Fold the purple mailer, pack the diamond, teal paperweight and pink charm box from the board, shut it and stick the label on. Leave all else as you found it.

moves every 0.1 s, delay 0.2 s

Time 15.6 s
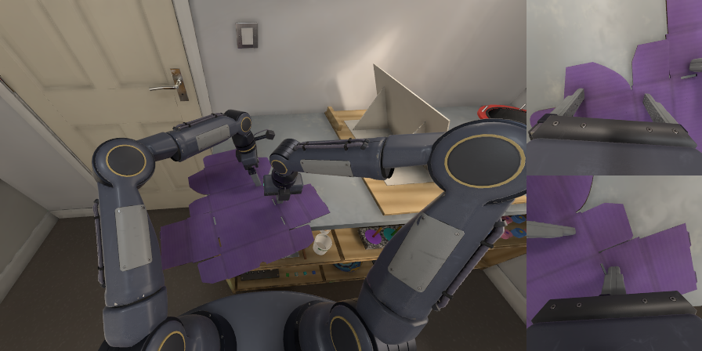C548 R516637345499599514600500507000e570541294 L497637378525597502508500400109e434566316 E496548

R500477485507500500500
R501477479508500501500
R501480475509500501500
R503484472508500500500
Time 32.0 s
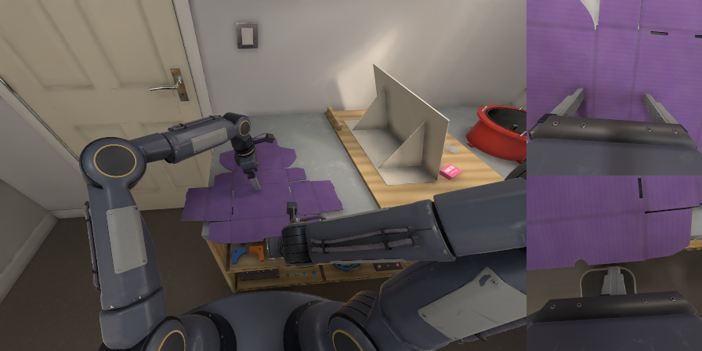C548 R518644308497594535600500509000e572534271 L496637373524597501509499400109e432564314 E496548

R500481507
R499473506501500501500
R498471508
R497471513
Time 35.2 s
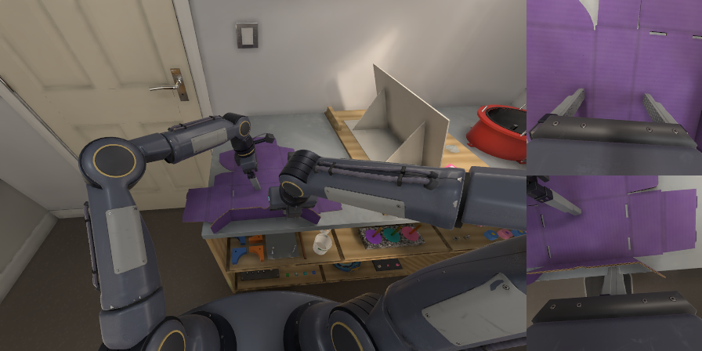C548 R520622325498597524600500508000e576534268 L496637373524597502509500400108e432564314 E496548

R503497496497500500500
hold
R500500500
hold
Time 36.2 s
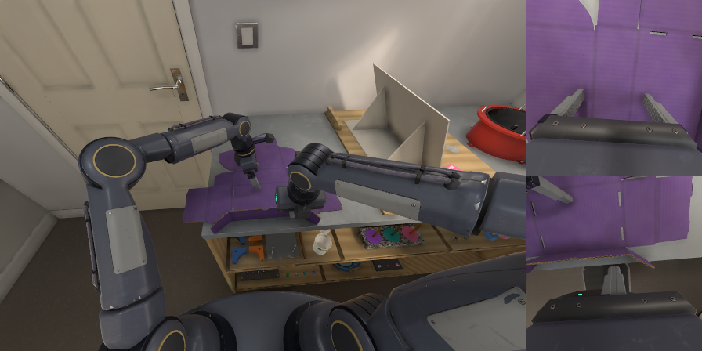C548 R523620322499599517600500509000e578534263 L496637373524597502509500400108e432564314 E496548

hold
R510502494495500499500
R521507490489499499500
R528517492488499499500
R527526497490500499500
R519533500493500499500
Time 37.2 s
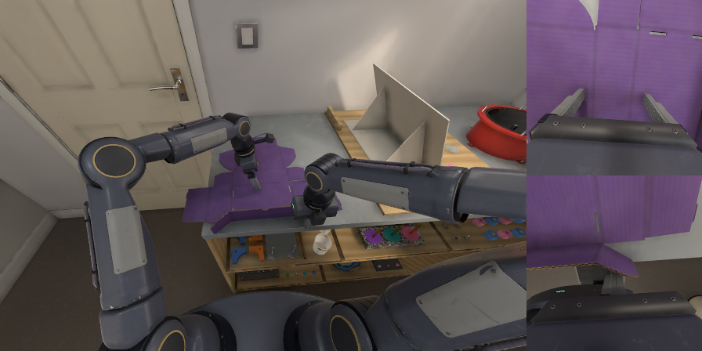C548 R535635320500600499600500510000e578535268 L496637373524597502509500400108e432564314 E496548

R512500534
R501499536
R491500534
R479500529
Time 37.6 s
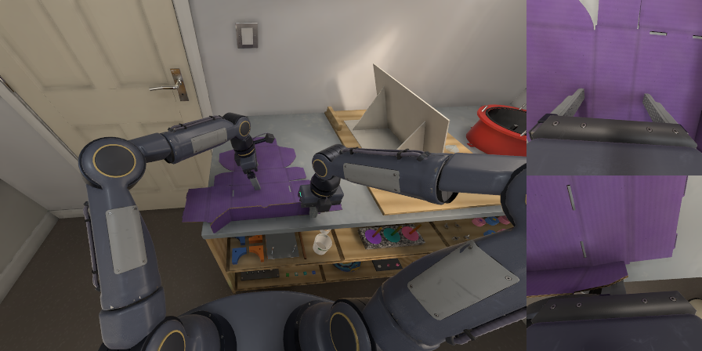C548 R542636333500600500600500510000e577536275 L496637373524597502509500400108e432564314 E496548

R471499521
R465499512
R464499503
R465500492
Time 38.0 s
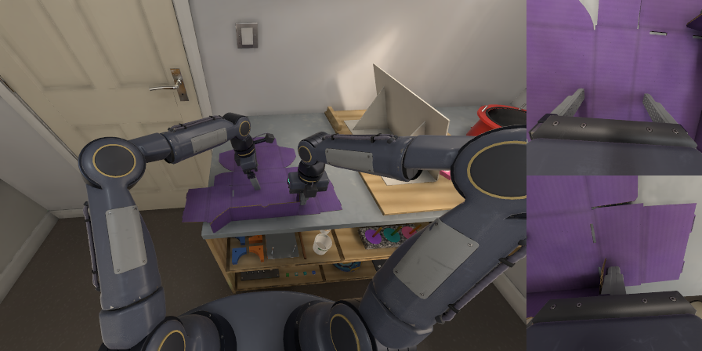C548 R534636343500600500600500510000e574539287 L496637373524597502509500400108e432564313 E496548

R469499483
R477500478
R486500479
R494500487
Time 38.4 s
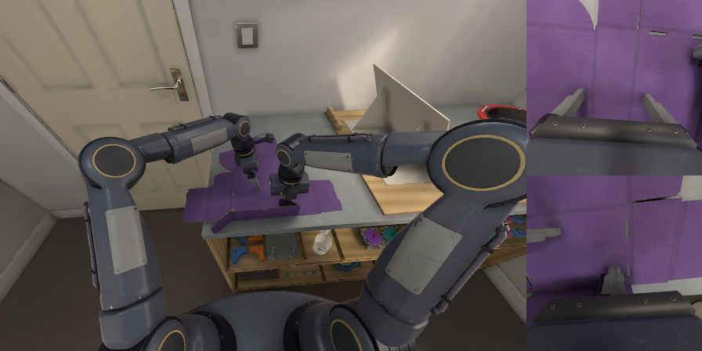C548 R521636341500600500600500510000e568539292 L496637373524597502509500400108e432564313 E496548

R498499496
R505499508
R512498516
R522495518
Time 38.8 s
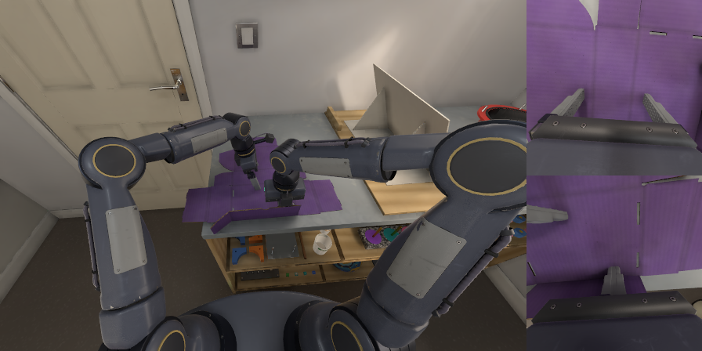C548 R517636336500600500600500510000e567538290 L496637373524597502509500400108e432564314 E496548

R528491515
R530486510500496500500
R527482505500489500500
R518478501500481500500
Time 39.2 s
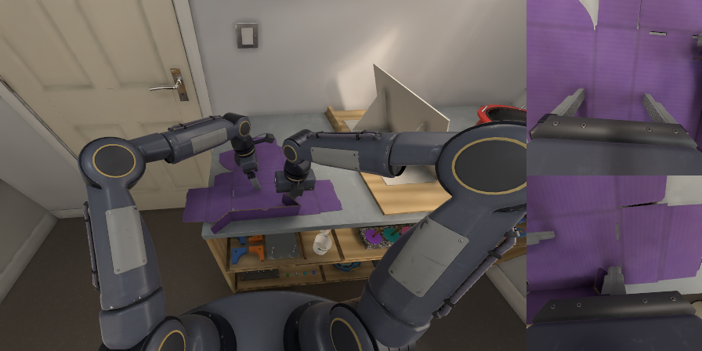C548 R525634342500600500600500510000e570539290 L496637373524597502509500400108e432564313 E496548

R508477498500474500500
R502477497500470500500
R500478496500470500500
R493484493500476500500
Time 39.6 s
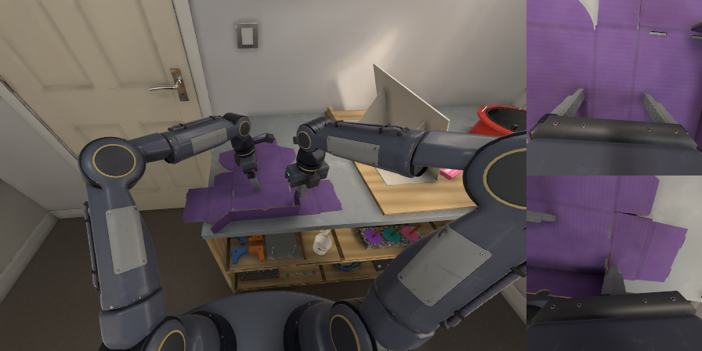C548 R532626343500600500594500533000e574538284 L496637373524597502509500400108e432564314 E496548

R487492490500484500500
R489503492500492499500
R495510496
R499509499500500500500
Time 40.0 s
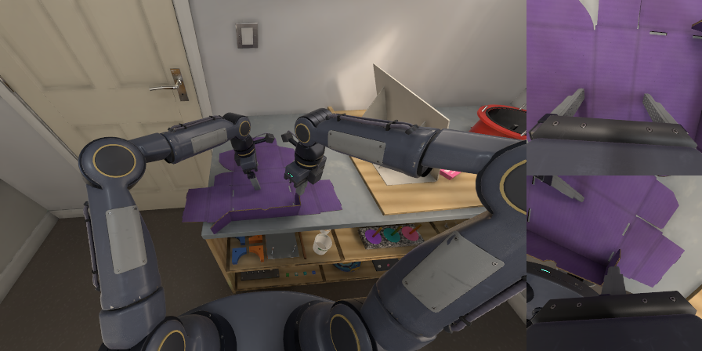C548 R529619340500600500577500564000e575537282 L496637373524597502509500400108e432564314 E496548

R500507497
R501501497
R500494498
R500489500
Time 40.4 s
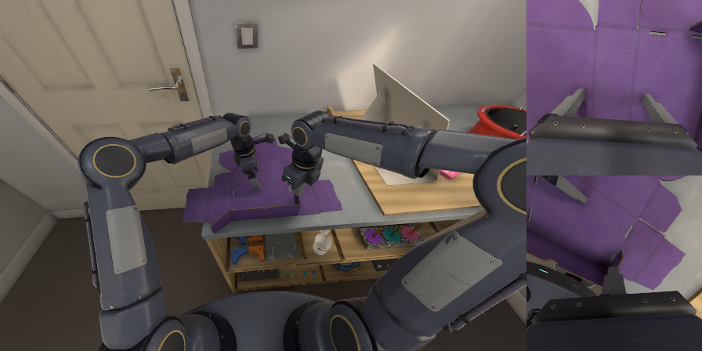C548 R529620341500600501576499565000e575537282 L496637373524597502509500400108e432564314 E496548

R500486501
R500490501
R500496500
hold
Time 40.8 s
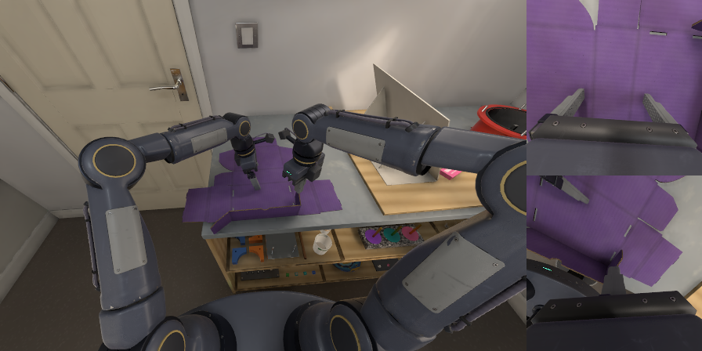C548 R529616341500600500576500565000e575537281 L496637373524597502509500400108e432564314 E496548

hold
R500500512501502501540 L499498499500500500460
R500500526502504502540e500507518 L496488500500497500460
R501500541502506503540 L485483505501486500460
R501500550503507504540 L473484509502475500460
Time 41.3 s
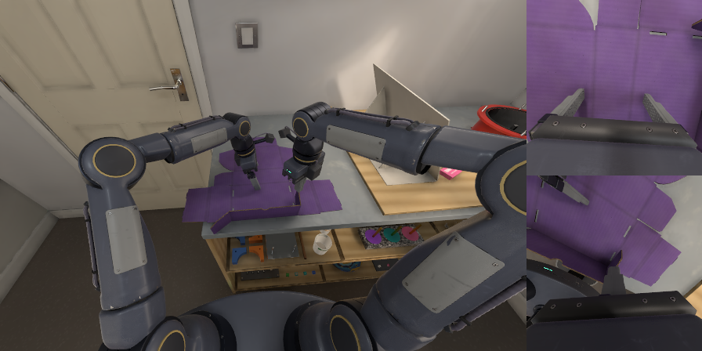C548 R528616343500600500577500564000e574537282 L496637373524597502509500400110e432564313 E496548

R499501556504508505540 L466490512502469500460
R496503556505509505540 L466492512501469500460
R490507556506511504540 L466492512501469500460
R483512554508514503530 L465493512501468500460
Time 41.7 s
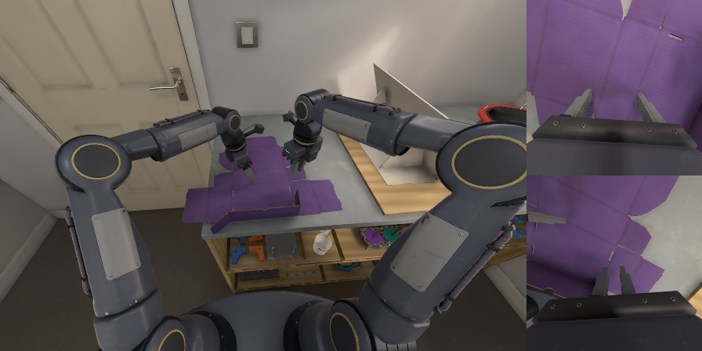C548 R528616362494600504582502557026e573542294 L487631376522597510538501407074e429558307 E496548

R474518549509516502500 L465493511502468500460e495492490
R468521545511518502500 L465493512502468500469
R463523542511519502500 L466495514501468500500
R465523539511519502500 L468499518501469499500
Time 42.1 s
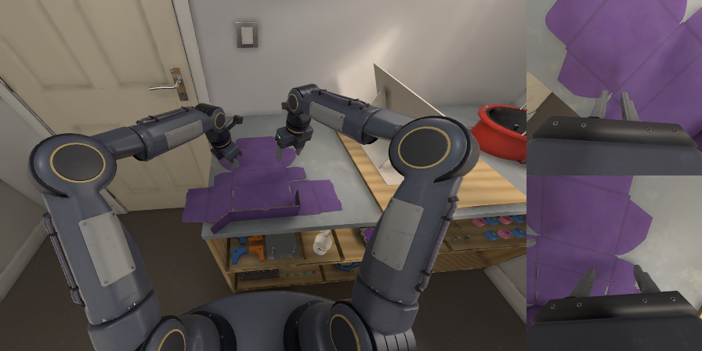C548 R523621384492599514591502541070e566549308 L473629381515597520574502433017e427554302 E496548

R469526534510517501500 L471505523500469499500
R475526527508513501500 L473510528500469499500
R486525515505507501500 L478514531499471499500
R495521505 L481517530499473499500
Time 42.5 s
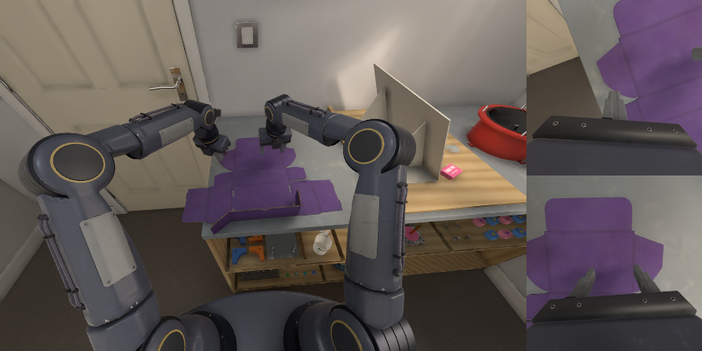C548 R509631400495595529599500516070e552557318 L459628389506596526596502472000e428554302 E496548

R499512499 L491519520500483499500
R500510498 L499518509501493500500
L507511503500498500500
L513504501
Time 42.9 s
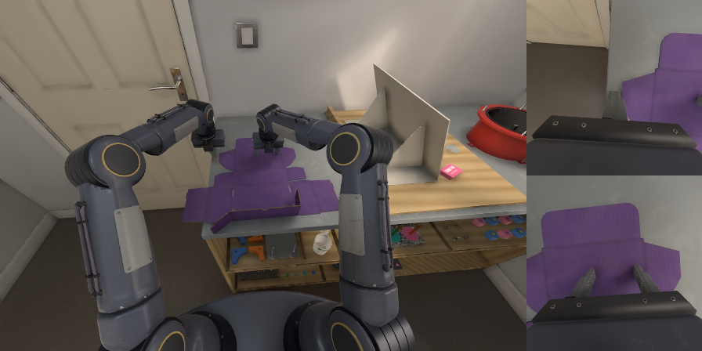C548 R505637405497594535600500509070e547560321 L452635400498597526600500508000e433561311 E496548

L512501501
L508500500
L508494500
R499510498499500500500 L510486500
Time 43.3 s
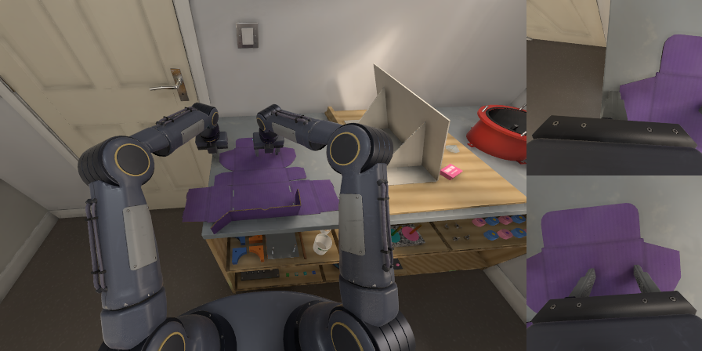C548 R505637405497594535600500509070e547560321 L454638402497597525599501510000e435563313 E496548

L513479501
L516478501
L519480501
L519484500
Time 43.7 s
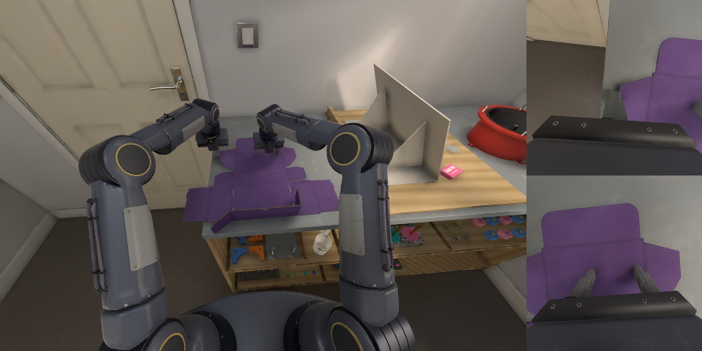C548 R506637405497594535600500509070e548560321 L454635402496597525599502511000e436562313 E496548

L515492500
hold
hold
hold
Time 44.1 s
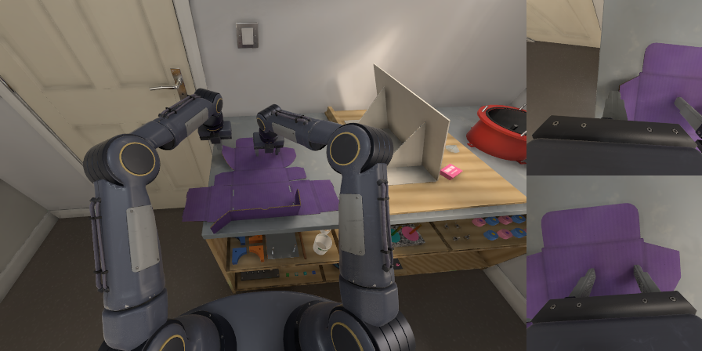C548 R506637405497594535600500509070e548560321 L459627402496597525599501511000e439561313 E496548

L499495497500500495540
L492489494500498491540
L486488488500494481540
L486491484498489473540
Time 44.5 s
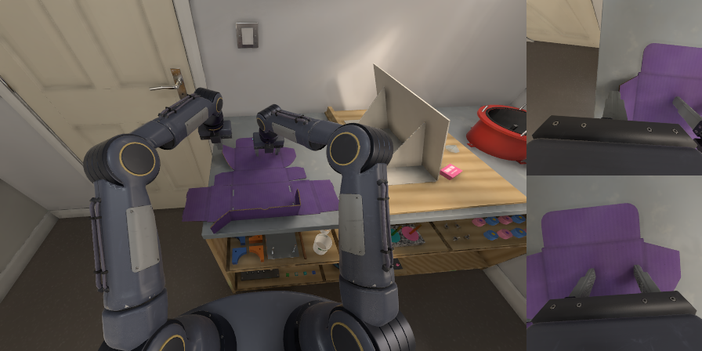C548 R505637405497594535600500509070e547560321 L459626402498597525599499511000e438561312 E496548

L487493484493483471540
R500508498 L492494487488479474540
R499498496 L495496491483477478540
R499488491498500500500 L496497493481476480540
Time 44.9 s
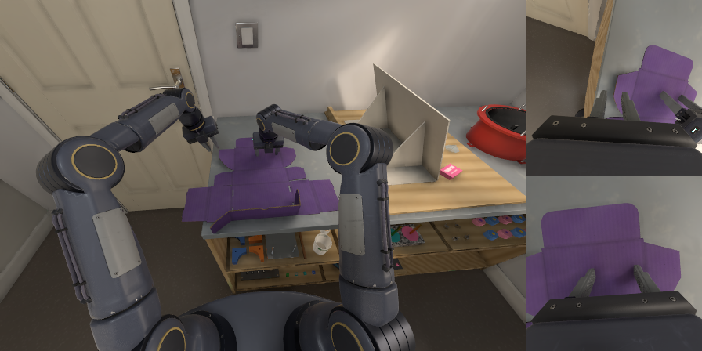C548 R505637405497594535600500509070e547560321 L453622397525594524592469526033e424559306 E496548

R499483473497500500500 L497496493479475481540
R499485454496500500500 L496494493479475482534
R499491443495499499500e514474474 L497495493480476483500
R499494441495500499500e514476474 L496496495480476482500e486515504
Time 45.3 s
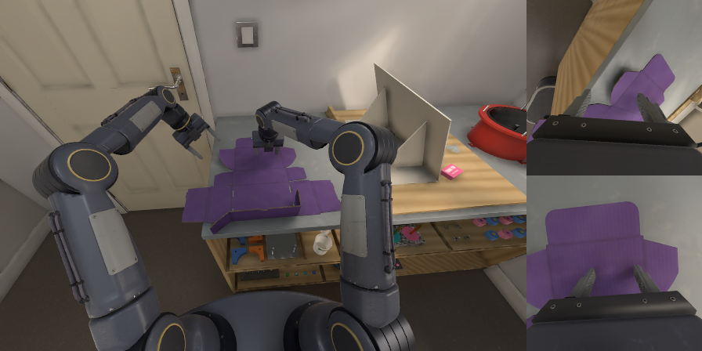C548 R505633400497595533600500509070e548557317 L451621393546588512565457563091e420563307 E496548

R499494440495500499500 L497496495480476482500e484514502
R499495439494500500500 L496495496479476482500
R499498440494500500500 L497494496480477483500
R500503442495500500500 L496495497480477483500
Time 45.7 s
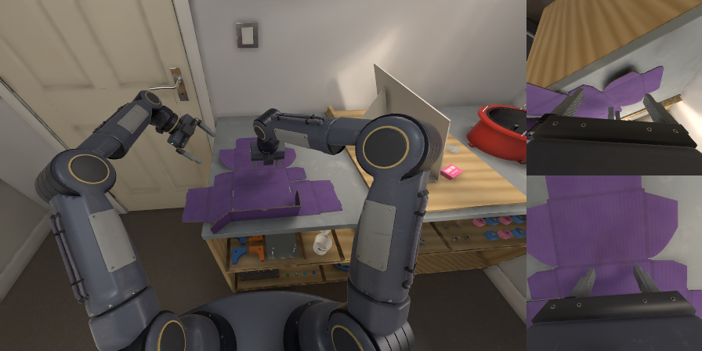C548 R504631377498596527600500509070e554546306 L449619391564576507527468591110e414569309 E496548

R500511446 L497496497478476483500
R501518455 L499497497475477485500
R502522474 L503500497473480488500
R502521489 L505502498470482490500
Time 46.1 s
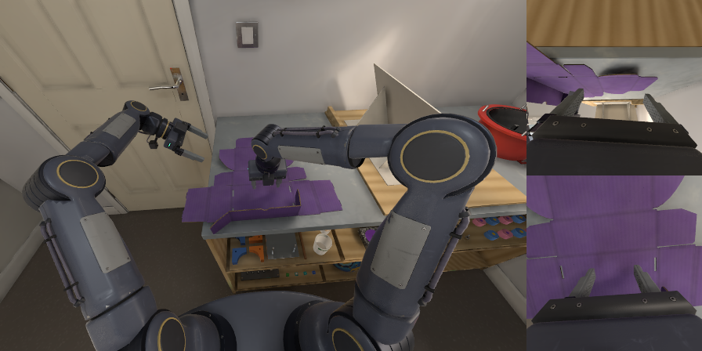C548 R504631356498598521600500509070e558539295 L448617391577563510495491599110e409571307 E496548

R501514498 L506503498469483491500
L507503499469484491500
L507503499468484491500
L506503500469484491500
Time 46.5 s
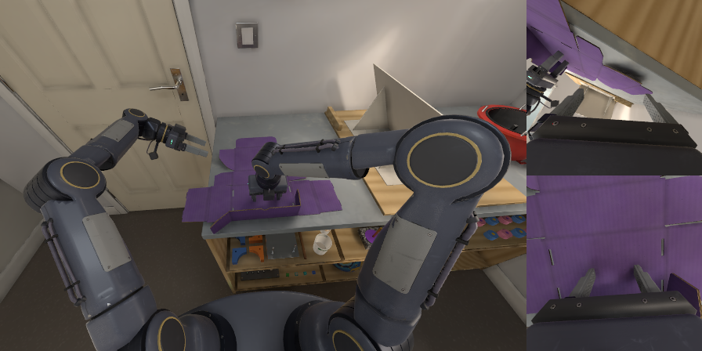C548 R504637348498598522600500509070e558539294 L449618390585553509467538587110e408573308 E496548

L506502499469484491500
L506502499469484491500
L507502500469485491500
L507504501469485491500
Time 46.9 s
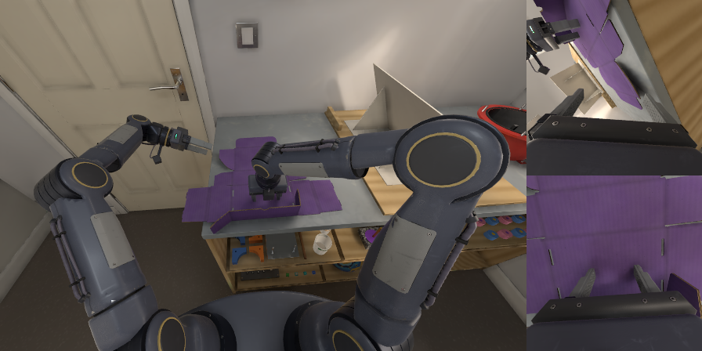C548 R504637348498598521600500509070e558539294 L452619390589545507458575552110e409575310 E496548

L508507505473488492500
L508509508480491494500
L506506506489495496500
L503502502
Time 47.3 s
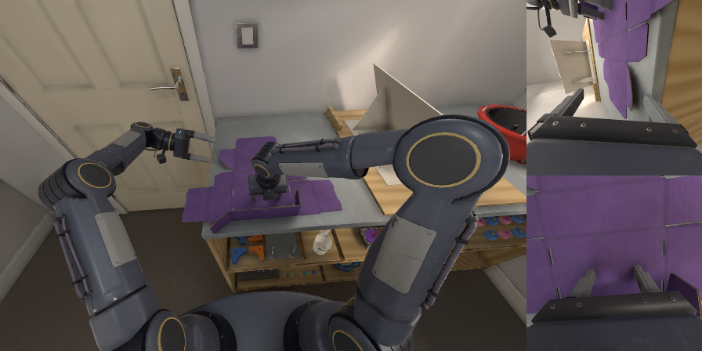C548 R504637348498598521600500509070e558539294 L454621391593536508463593508110e409577312 E496548

hold
hold
L511499501
L521499502
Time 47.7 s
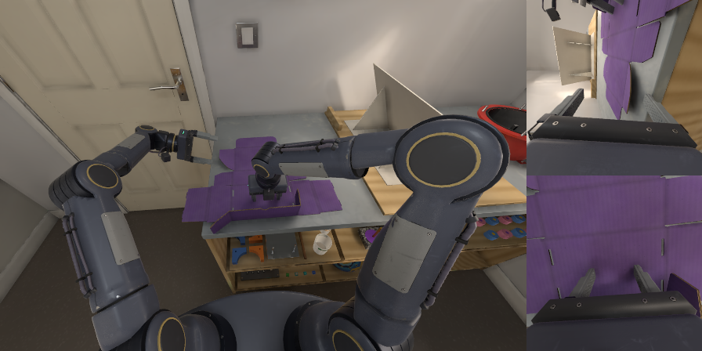C548 R505637348498598521600500509070e558539294 L456623393594534509466594497110e410579313 E496548

L528499503500501500500
L528499503
L528498502
L526497501
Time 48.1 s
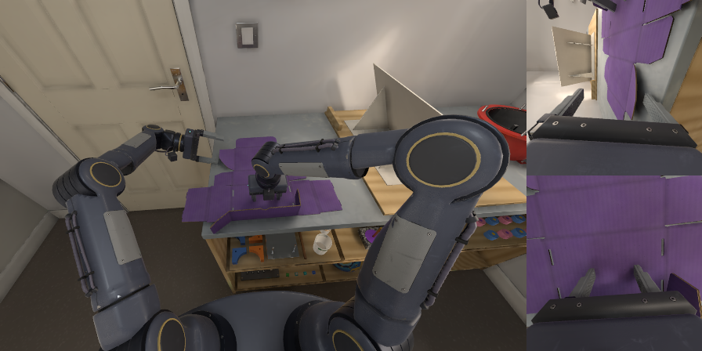C548 R504637348498598521600500509070e558539294 L461623393594534509466594497110e413578314 E496548

L525496498503501501500
L524495494508503501500
L525493488514505501500
L523492482519507501500
